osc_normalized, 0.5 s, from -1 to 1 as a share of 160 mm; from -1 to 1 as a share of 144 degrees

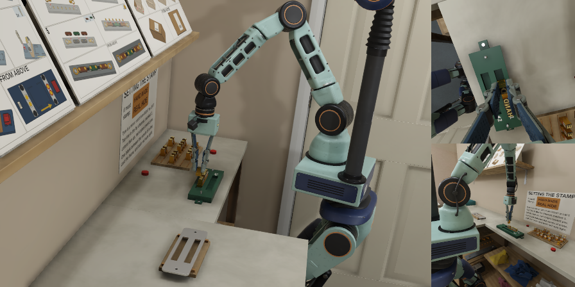R 415 196 914, 0 0 -100, 98 22 0, 15. Base. Camera -293 1864 1665, 34 -87 -35, -91 -40 10

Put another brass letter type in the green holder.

[-0.041, 0.046, -0.170, 0.001, 0.002, 0.000, 0.84, 0.000, 0.000, 0.000]
